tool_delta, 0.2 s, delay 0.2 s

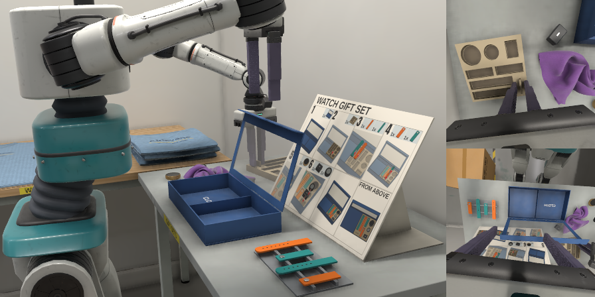R 84 141 1112, 0 100 0, -24 0 97, 128. L 88 412 1524, 1 100 -1, -86 0 -51, 20. Base. Camera 447, -1 23 97, 100 4 0

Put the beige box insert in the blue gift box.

R500500500 L500500500500500500480 B500500500
